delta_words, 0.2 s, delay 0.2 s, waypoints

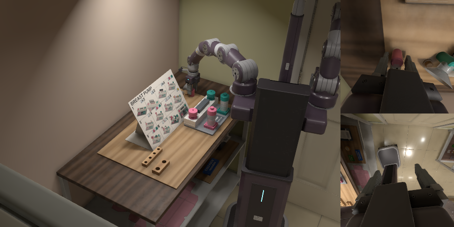R 803 1110 1766, 0 100 0, 95 0 -30, 94. L 141 1352 2140, 0 100 1, -65 0 -76, 46. Base. Camera 2250, 0 58 81, 100 0 0

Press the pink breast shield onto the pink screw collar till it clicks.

R right 0 tipaway 0 L down 3 tipaway 0 B500500500
